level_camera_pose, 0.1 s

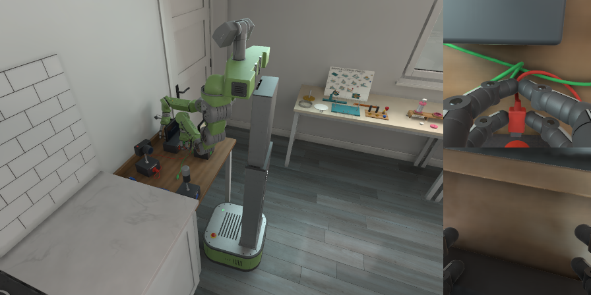R -423 1054 1589, -11 98 -18, 15 20 97, 112, tips 18 -64 147, 18 64 147, -18 64 147, -18 -64 146. L -243 1069 1434, 4 100 3, -37 4 -93, 0, tips 18 7 145, 18 -6 146, -18 -15 147, -18 15 147. Base. Camera 1111, 0 60 80, 100 0 0
R394764647489598482515520597112t500500500i500500500m500500500r500500500 L439767609504600503463504407000t500500500i500500500m500500500r500500500 B500500500

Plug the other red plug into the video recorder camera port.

L438768610502600502466503406000t500496498i500507497m500510496r500489496
